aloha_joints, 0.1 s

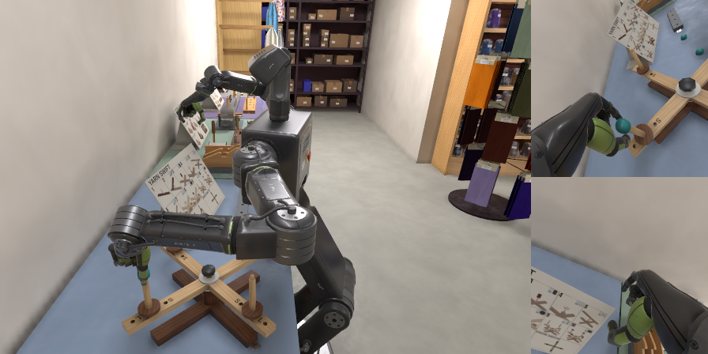R joints 115 65 -90 117 -99 82 -128, 461 -263 376, 1 1 -100, 100 0 1, 39, tips 15 10 115, 15 84 115, 6 43 74, -10 41 66, -21 39 60. L joints 89 124 -88 115 122 -70 -60, 228 476 229, 0 0 -100, -71 70 0, 16, tips 15 -25 124, 15 -69 125, 7 -45 63, -10 -43 56, -22 -42 51. Torso joints 461. Base. Camera -213 1007 772, 24 -88 -42, -96 -27 1
[1.558, 2.168, -1.543, 2.007, 2.127, -1.217, -1.040, 0.17, 0.015, -0.025, 0.124, 0.015, -0.069, 0.125, 0.007, -0.045, 0.063, -0.010, -0.043, 0.056, -0.022, -0.042, 0.051, 2.011, 1.136, -1.562, 2.037, -1.728, 1.439, -2.229, 0.40, 0.015, 0.010, 0.115, 0.015, 0.084, 0.115, 0.006, 0.043, 0.074, -0.010, 0.041, 0.066, -0.021, 0.039, 0.060, 0.461, 0.000, 0.000, 0.000]

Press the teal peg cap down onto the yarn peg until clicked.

[1.557, 2.171, -1.526, 2.008, 2.132, -1.230, -1.033, 0.17, 0.015, -0.025, 0.124, 0.015, -0.069, 0.125, 0.007, -0.044, 0.069, -0.009, -0.040, 0.061, -0.021, -0.039, 0.055, 2.012, 1.136, -1.562, 2.038, -1.728, 1.439, -2.229, 0.41, 0.015, 0.011, 0.114, 0.015, 0.084, 0.115, 0.006, 0.043, 0.075, -0.010, 0.041, 0.066, -0.021, 0.039, 0.060, 0.461, 0.000, 0.000, 0.000]
